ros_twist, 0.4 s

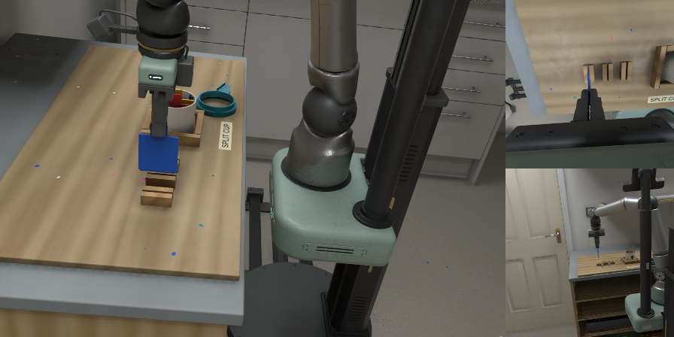R 361 328 153, 0 0 -100, 1 -100 0, 2. Camera 267 1041 569, -6 -83 -55, -99 0 12

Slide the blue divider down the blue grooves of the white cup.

twist: {linear: {x: 0.001, y: -0.155, z: 0.111}, angular: {x: 0.00, y: 0.00, z: 0.00}}
gripper: {position: 0.000}
